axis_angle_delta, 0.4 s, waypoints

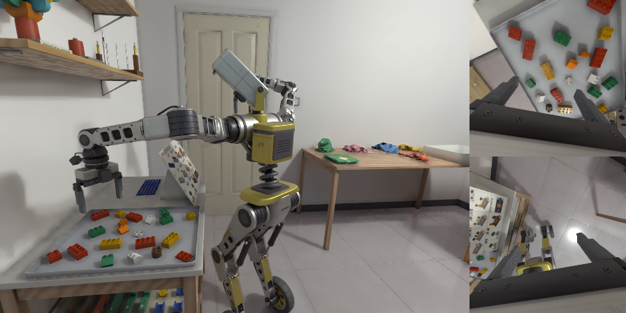R 345 -205 429, 0 0 -100, 0 -100 0, 110. L 102 651 172, 0 0 -100, 34 -94 0, 110. Base. Camera -688 777 503, 72 -64 -25, -66 -75 1

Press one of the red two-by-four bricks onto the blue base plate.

right position: 0.0 0.0 0.0
left position: 0.8 4.3 -6.3; rotation: -0.40 0.05 -0.91 0.3
